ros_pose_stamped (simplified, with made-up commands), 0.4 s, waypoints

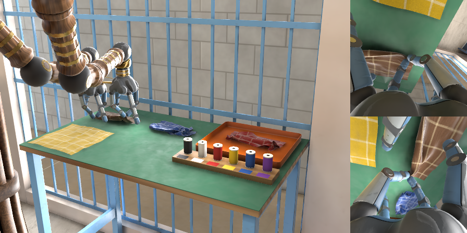R 694 23 34, 0 0 -100, 87 -50 0, 0, tips 0 -10 175, 116 0 177, -1 9 174, -126 0 173. L 699 212 0, 0 0 -100, -86 50 0, 1, tips 0 9 180, 146 0 158, 0 -11 180, -146 0 157. Base. Camera -658 -1056 618, 81 49 -33, 51 -86 -2
right_pose: {position: {x: 0.6945, y: 0.0226, z: 0.0340}, orientation: {x: 0.865, y: 0.501, z: 0.001, w: 0.001}}
right_gripper: {position: 0.0000}
right_thumb: {thumb_x: 0.0000, thumb_y: -0.0102, thumb_z: 0.1747}
right_index: {index_x: 0.1157, index_y: 0.0000, index_z: 0.1771}
right_middle: {middle_x: -0.0010, middle_y: 0.0086, middle_z: 0.1737}
right_ring: {ring_x: -0.1261, ring_y: 0.0000, ring_z: 0.1730}
left_pose: {position: {x: 0.6989, y: 0.2120, z: 0.0000}, orientation: {x: 0.499, y: -0.867, z: 0.001, w: 0.001}}
left_gripper: {position: 0.0006}
left_thumb: {thumb_x: 0.0000, thumb_y: 0.0089, thumb_z: 0.1796}
left_index: {index_x: 0.1457, index_y: 0.0000, index_z: 0.1578}
left_middle: {middle_x: -0.0002, middle_y: -0.0112, middle_z: 0.1798}
left_ring: {ring_x: -0.1464, ring_y: 0.0001, ring_z: 0.1569}
base: {forward: 0.0000, left: 0.0000, turn_left: 0.000}

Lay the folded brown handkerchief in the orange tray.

right_pose: {position: {x: 0.6946, y: 0.0227, z: 0.0339}, orientation: {x: 0.865, y: 0.501, z: 0.001, w: 0.001}}
right_thumb: {thumb_x: 0.0000, thumb_y: 0.0065, thumb_z: 0.1633}
right_index: {index_x: 0.1161, index_y: 0.0000, index_z: 0.1764}
right_middle: {middle_x: -0.0001, middle_y: -0.0158, middle_z: 0.1551}
right_ring: {ring_x: -0.1292, ring_y: 0.0000, ring_z: 0.1708}
left_pose: {position: {x: 0.6988, y: 0.2120, z: -0.0002}, orientation: {x: 0.499, y: -0.867, z: 0.002, w: 0.001}}
left_gripper: {position: 0.0000}
left_thumb: {thumb_x: 0.0000, thumb_y: -0.0057, thumb_z: 0.1731}
left_index: {index_x: 0.1423, index_y: 0.0000, index_z: 0.1606}
left_middle: {middle_x: -0.0002, middle_y: 0.0093, middle_z: 0.1713}
left_ring: {ring_x: -0.1424, ring_y: 0.0001, ring_z: 0.1605}
base: {forward: 0.0000, left: -0.0001, turn_left: 0.000}
